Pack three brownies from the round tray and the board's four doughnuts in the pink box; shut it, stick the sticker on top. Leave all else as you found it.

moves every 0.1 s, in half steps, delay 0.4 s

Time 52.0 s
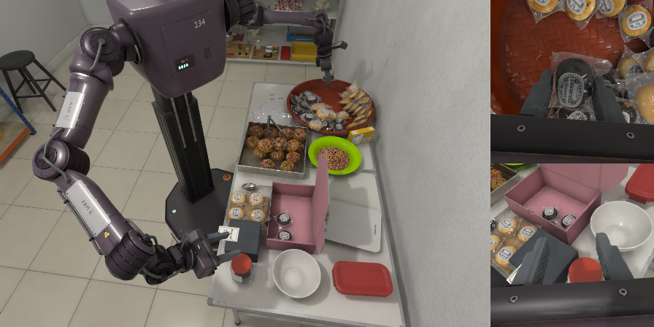C550 R486685334573551545553500415050e388626357 L594707556530595493483498401039e500632561

L465500400496518492500e473520486
L459500402496520494500e475520487
L457500403496520494500e477516487
L454500404496520494500e477512487
L451500407496522494500e474512488
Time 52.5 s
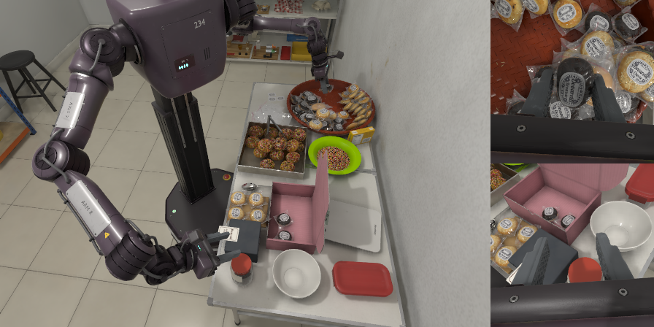C550 R486685334573551545553500415050e388626357 L587705533534593488468499405039e490637558

L449500408496524494500
L446502410494524493500
L443502413494524493500
L440502414493524495500e475510487
L438504413493524495500e478512485
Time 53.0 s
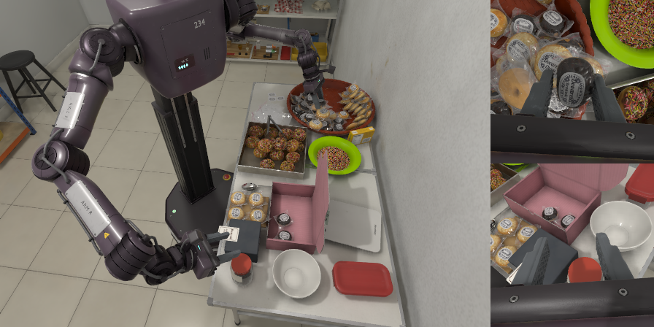C550 R486685334573551545553500415050e388625358 L574706503536590477449499414039e483641555

L438504413494524493500e480508486
L436502413494526493500e484508486
L439502411495526496500e495512490
L443504413495522496500e514512492
L447506412498518499500e519522488
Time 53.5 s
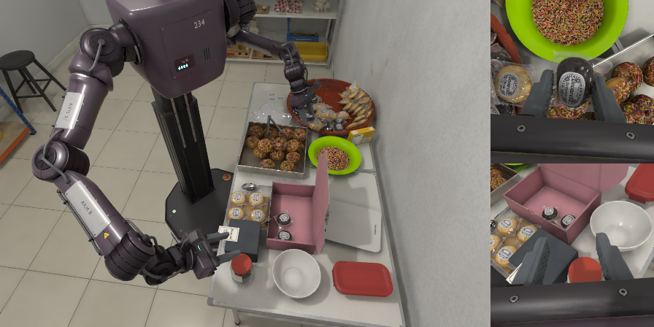C550 R486685334573551545553500415050e388626357 L559707478534587465430498428039e476643552

L451506414502516501500e524534470
L456508411504512501500e534544459
L461510409507508505500e568546459
L467512411510504508500e581550442
L475514412514498509500e555556416
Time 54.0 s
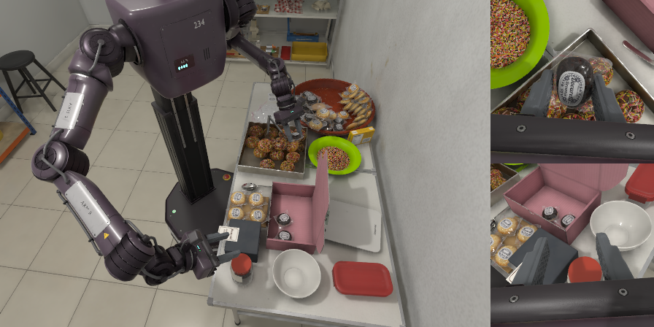C550 R486685334573551545553500415050e388626358 L542708453529585455416499445039e476647549

L481516412517494511500
L485514409519492513500
L487516408522488515500
L491516409524486515500
L495512421522486515500
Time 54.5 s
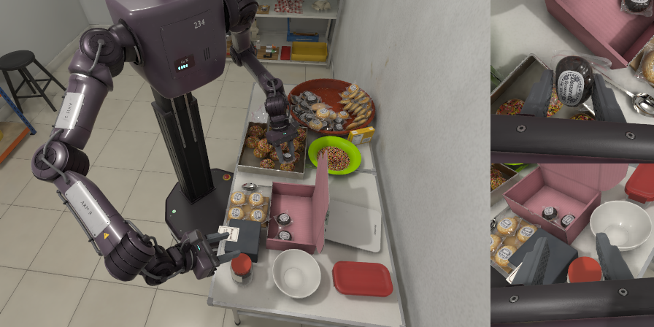C550 R486685334573551545553500415050e388626358 L533711428522590461414499450039e491660534

L497508439517488511500
L497504469509494505500
hold
L500498504
hold
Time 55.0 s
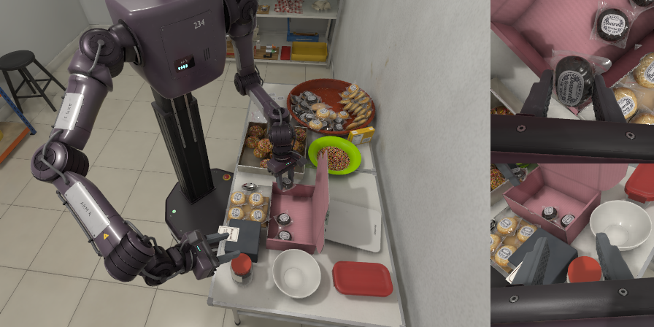C550 R486685334573551545553500415050e388625358 L530716403512598483420500440039e495669497

hold
hold
L503500503
L503500503
hold
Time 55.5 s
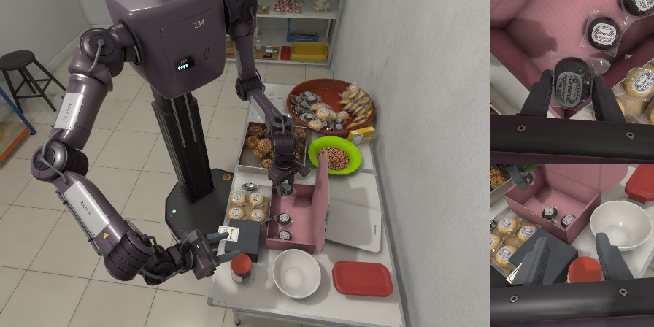C550 R486685334573551545553500415050e388625358 L530717399510599488422500438039e497669491

L501498503
hold
hold
L502524501
L502550501
L502570501
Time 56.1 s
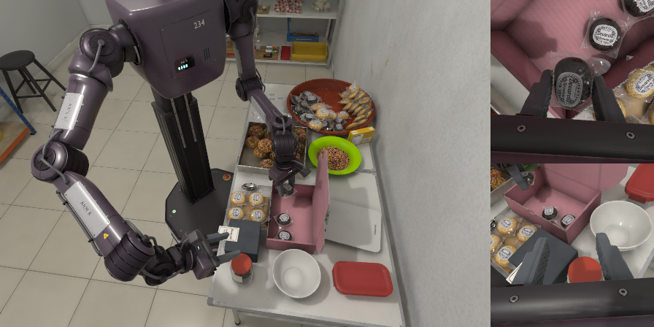C550 R486685334573551545553500415050e388625358 L530717399510599488422500438039e497669491

L503578499
L504572501
L502554501e508498490
L501538503
L499526502500500500531
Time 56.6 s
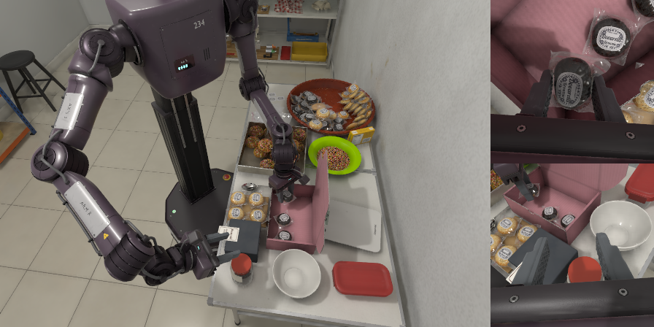C550 R486685334573551545553500415050e388626358 L531729398510599488422501438039e500669491

L501514503
hold
hold
hold
hold
